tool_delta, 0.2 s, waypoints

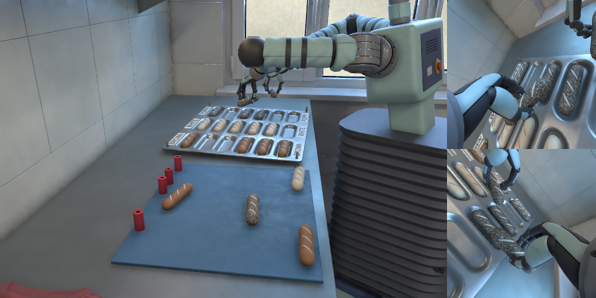R 213 411 1625, -1 100 0, -99 -1 13, 24, tips 13 22 104, 18 59 105, 4 59 105. L 95 411 1491, 1 100 -1, 75 -1 -66, 26, tips 12 -20 104, 18 -58 105, 3 -60 105. Base. Camera 1270, 0 39 92, 100 1 0

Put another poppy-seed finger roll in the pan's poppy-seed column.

R507470500501501504485t500502499i499497500m500498500 L490473499501501487485t500497500i500503499m500501500 B500500500
